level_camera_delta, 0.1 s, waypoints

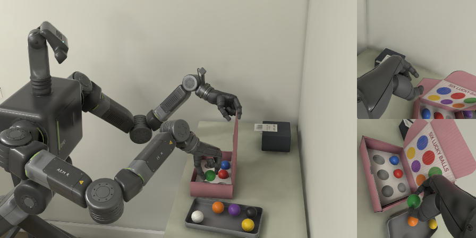R 64 824 1187, 13 98 -12, 86 -5 51, 21, tips 15 21 124, 15 69 125, 7 44 67, -10 40 59, -21 40 54. L 169 752 1446, 22 50 -84, -97 0 -25, 12, tips 15 -28 124, 15 -66 126, 7 -43 74, -10 -40 66, -21 -39 59. Base. Camera 1727, -2 46 89, 100 5 0

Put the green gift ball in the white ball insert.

R534539547492501492485t501510498i501492498m500500497r500502497l500500499 L500500500501501500501t500501501i500500500m500500499r500500500l500500500 B500500500
